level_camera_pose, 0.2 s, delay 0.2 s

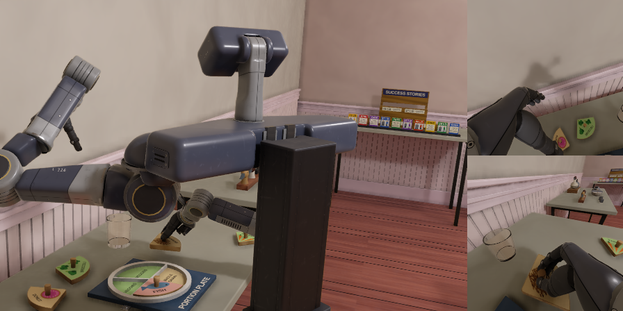R -191 628 1546, -60 80 9, 16 1 99, 9, tips 16 33 125, 24 58 127, 6 57 125, -10 43 56, -22 42 51. L -441 281 1259, 6 94 32, 98 0 -18, 96, tips 15 12 123, 21 -106 124, 4 -106 125, -13 -107 122, -28 -104 102. Base. Camera 716, 1 22 98, 100 -5 0
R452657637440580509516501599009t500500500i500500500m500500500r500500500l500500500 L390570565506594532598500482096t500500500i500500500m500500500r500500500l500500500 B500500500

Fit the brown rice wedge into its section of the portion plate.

R458658612441580512523502597000t503517495i498490496m500494497
